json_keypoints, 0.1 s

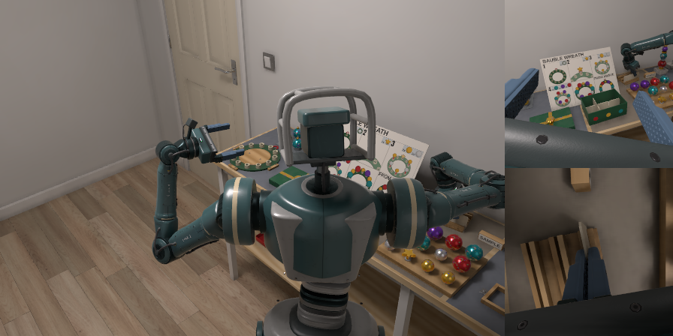R 442 -498 875, -23 -32 -92, -82 58 0, 2. L 324 264 1253, 51 -86 -7, -83 -46 -32, 110. Base. Camera -902 45 1915, 84 11 -53, 10 -99 -6
{"right": {"points": [469.3, -459.2, 985.7, 450.8, -504.2, 875.4, 432.9, -491.6, 875.4]}, "left": {"points": [262.7, 366.9, 1261.9, 269.7, 233.8, 1232.8, 377.3, 293.8, 1274.2]}, "base": [0.0, 0.0, 0.000]}

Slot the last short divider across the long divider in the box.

{"right": {"points": [469.3, -459.3, 1015.7, 451.2, -504.5, 905.4, 432.5, -491.3, 905.4]}, "base": [-0.2, 0.0, 0.000]}
